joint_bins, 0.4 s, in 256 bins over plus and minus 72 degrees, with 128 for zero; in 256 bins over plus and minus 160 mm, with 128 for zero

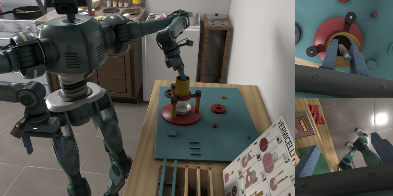R joints 109 68 -109 115 -85 86 -88, 404 -312 1014, 0 -1 -100, -72 -69 1, 96. L joints 110 74 -102 134 -103 101 -68, 367 339 1057, 23 32 -92, 82 -58 0, 22. Torso joints 429. Base. Camera 1151 -480 1608, -68 53 -50, 62 78 -1

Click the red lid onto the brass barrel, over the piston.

128 128 128 128 128 128 128 222 144 125 134 121 145 139 122 51 128 128 128 128
